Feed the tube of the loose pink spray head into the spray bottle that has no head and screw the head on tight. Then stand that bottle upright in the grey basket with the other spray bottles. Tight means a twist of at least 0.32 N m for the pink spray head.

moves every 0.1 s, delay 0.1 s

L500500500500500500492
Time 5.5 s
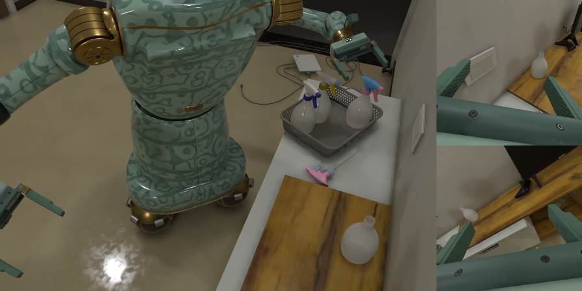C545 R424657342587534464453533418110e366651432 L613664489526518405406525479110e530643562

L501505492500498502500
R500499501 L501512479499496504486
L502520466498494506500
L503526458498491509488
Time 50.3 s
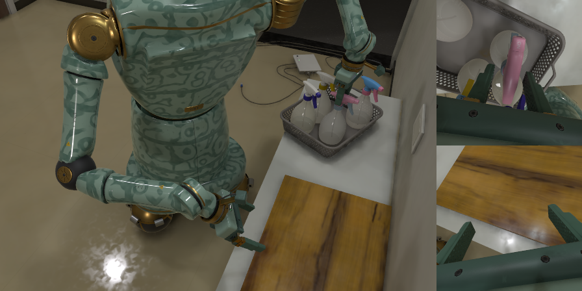C545 R528713387573567510514500401110e418677404 L608702509497600499437498423044e584599557

L499466500e484481505
L499463501500500500519e483479503
L499460501e481476502
L500462500e482478500
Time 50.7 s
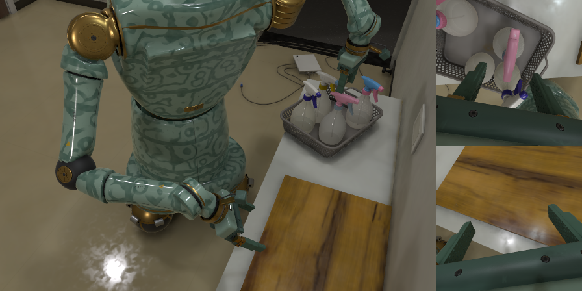C545 R528713388573567510514500401110e418677404 L607686509498600499437498423066e576589559

L500477500e490487500
hold
hold
hold
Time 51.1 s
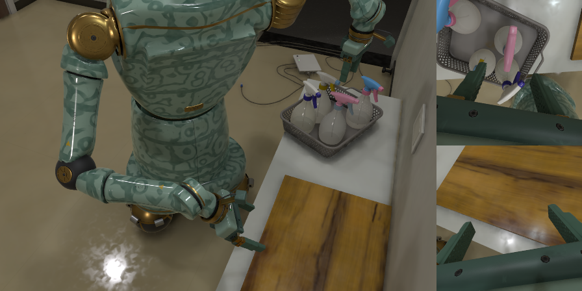C545 R528713387573567510514500401110e418677404 L608680509497600499437498423066e574586559

hold
hold
hold
hold
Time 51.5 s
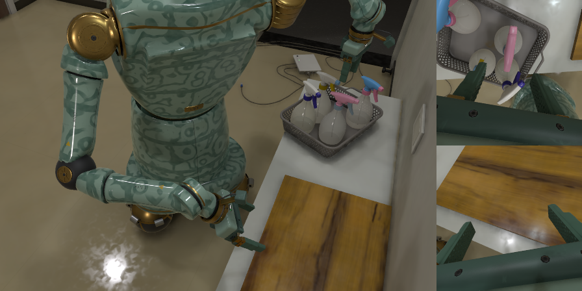C545 R528713387573567510514500401110e418677404 L608680509497600499437498423066e574586559

hold
hold
hold
hold
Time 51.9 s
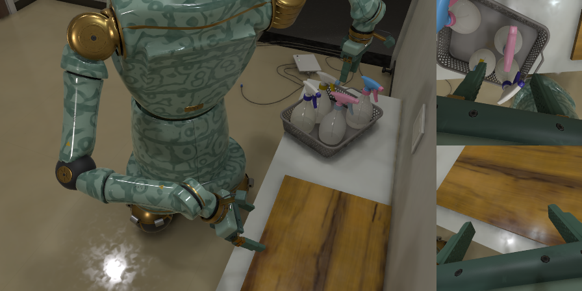C545 R528713387573567510514500401110e418677404 L608680509497600499437498423066e574586559

done
